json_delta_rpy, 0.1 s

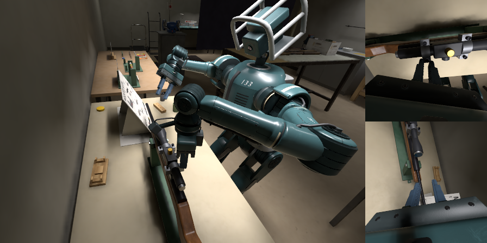R 448 -64 297, 51 51 -69, 81 -2 59, 30. L 468 278 236, 0 0 -100, -35 -94 0, 12. Base. Camera 622 625 629, -31 -77 -55, -94 33 7

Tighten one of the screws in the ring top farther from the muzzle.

{"left": {"position": {"x": 0.1, "y": -1.7, "z": -0.1}, "rotation": {"roll": -0.2, "pitch": -0.2, "yaw": 11.7}, "grip": 0.19}}
